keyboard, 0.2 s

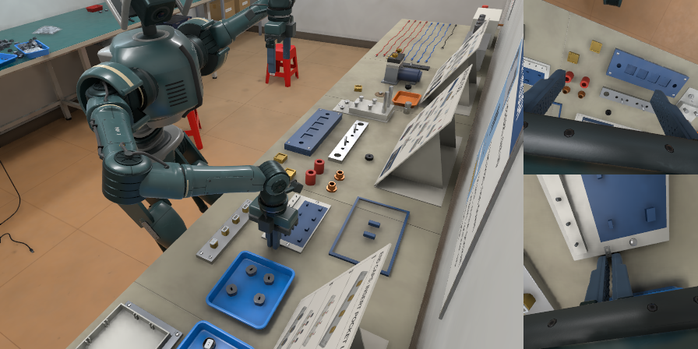R 6 707 651, -1 100 1, 86 1 -51, 6. L 40 403 1092, 0 100 0, 39 0 92, 110. Base. Camera 725, -2 60 80, 100 3 0

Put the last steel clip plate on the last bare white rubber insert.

R> a1 r7 w1 z2
